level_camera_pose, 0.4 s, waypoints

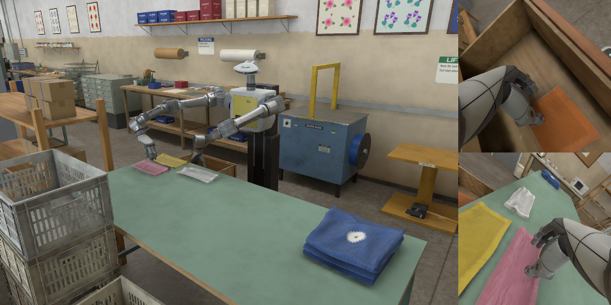R -513 714 1964, 2 100 -2, 71 -3 -70, 51, tips 13 17 134, 25 84 135, 6 84 135, -11 85 131. L -204 890 2151, 36 88 -32, 66 -48 -57, 53, tips 13 -16 134, 25 -85 135, 6 -85 135, -11 -86 131. Base. Camera 1600, 0 33 94, 100 1 0
R372678741502600498571497430051t500500500i500500500m500500500r500500500 L449723788536588468566452443053t500500500i500500500m500500500r500500500 B500500500

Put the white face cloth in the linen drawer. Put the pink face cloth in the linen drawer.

R371679741501600498572497431051 L452698783524595479572468438053
